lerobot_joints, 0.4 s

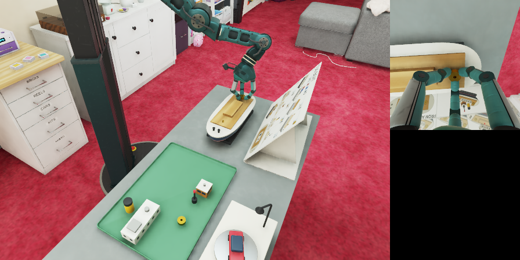R joints 14 45 35 -21 -110 -37, 528 -144 876, 5 2 -100, 93 36 6, 18, tips 0 -18 152, 15 9 152, -15 9 153. Torso joints 771. Base. Camera 225 -1093 1516, 7 75 -66, 100 -9 1
{"j1.pos": 13.8, "j2.pos": 45.1, "j3.pos": 34.8, "j4.pos": -21.5, "j5.pos": -110.2, "j6.pos": -36.8, "grip.pos": 12, "thumb_x.pos": 0.0, "thumb_y.pos": -17.6, "thumb_z.pos": 151.7, "index_x.pos": 14.8, "index_y.pos": 8.5, "index_z.pos": 152.0, "middle_x.pos": -15.1, "middle_y.pos": 8.7, "middle_z.pos": 152.6, "t1.pos": 771.0, "forward.pos": 0.0, "left.pos": 0.0, "turn_left.pos": 0.0}

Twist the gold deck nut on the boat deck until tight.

{"j1.pos": 18.9, "j2.pos": 50.0, "j3.pos": 24.8, "j4.pos": 6.1, "j5.pos": -110.5, "j6.pos": 9.9, "grip.pos": 15, "thumb_x.pos": 0.0, "thumb_y.pos": 11.5, "thumb_z.pos": 133.7, "index_x.pos": -20.2, "index_y.pos": -11.5, "index_z.pos": 123.0, "middle_x.pos": 19.9, "middle_y.pos": -12.3, "middle_z.pos": 122.6, "t1.pos": 770.8, "forward.pos": 0.1, "left.pos": 0.0, "turn_left.pos": 0.0}
